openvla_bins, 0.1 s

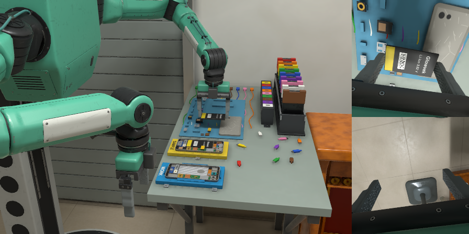R -85 170 883, 3 91 41, 18 -41 89, 110. L 138 -12 1473, 3 91 42, 99 5 -16, 88. Base. Camera 666, -3 -91 -41

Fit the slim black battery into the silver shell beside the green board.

128 128 128 128 128 128 255 122 136 109 128 128 128 197 128 128 128
